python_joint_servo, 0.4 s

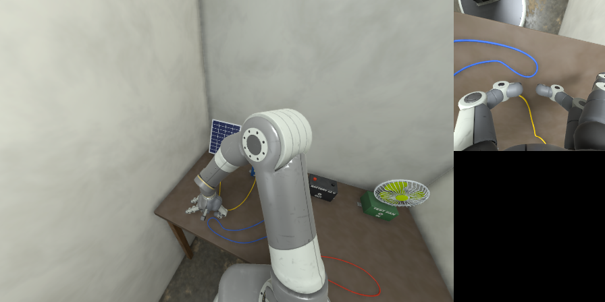R joints -18 27 19 125 -27 34 -32, 411 251 1006, 1 0 -100, 25 97 0, 23, tips 0 -24 158, 30 125 157, 0 22 160, -30 125 157. Torso joints 893. Base. Camera 25 160 1771, 76 2 -65, 3 -100 0
arm.servo_j([-0.322, 0.480, 0.338, 2.184, -0.478, 0.601, -0.562])
arm.gripper.move(0.023)
arm.move_thumb(0.000, -0.024, 0.158)
arm.move_index(0.030, 0.125, 0.157)
arm.move_middle(0.000, 0.022, 0.160)
arm.move_ring(-0.030, 0.125, 0.157)
torso.move(0.893)
base.move(0.000, 0.000, 0.000)

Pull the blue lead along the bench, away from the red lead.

arm.servo_j([-0.403, 0.551, 0.310, 2.172, -0.501, 0.542, -0.470])
